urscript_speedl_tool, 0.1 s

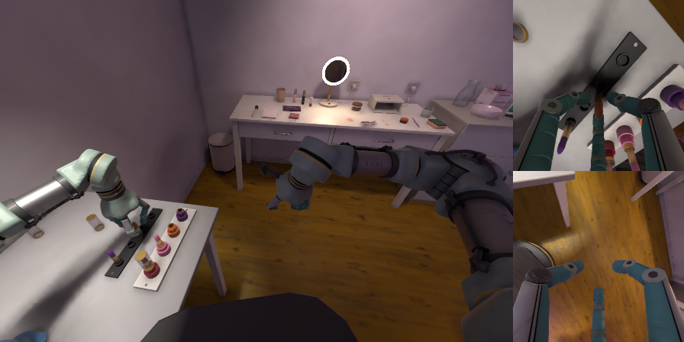R 82 437 392, -12 92 38, 83 -11 54, 49, tips 0 -33 146, 28 16 146, -28 17 146. L -386 532 369, 0 100 0, 52 0 85, 29, tips 0 23 146, 19 -11 146, -19 -11 146. Base. Camera 587, 0 64 77, 100 0 0

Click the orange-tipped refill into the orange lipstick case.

speedl(in_tool([0.000, 0.000, 0.000, 0.00, 0.00, 0.00]), a=5) # right
rq_move(166) # right
set_thumb([0.000, 0.000, 0.000]) # right
set_index([0.000, 0.000, 0.000]) # right
set_middle([0.000, 0.000, 0.000]) # right
speedl(in_tool([-0.004, 0.003, 0.004, 0.00, 0.00, 0.00]), a=5) # left
rq_move(202) # left
set_thumb([0.000, 0.000, 0.000]) # left
set_index([0.000, 0.000, 0.000]) # left
set_middle([0.000, 0.000, 0.000]) # left
set_base([0.000, 0.000, 0.00])
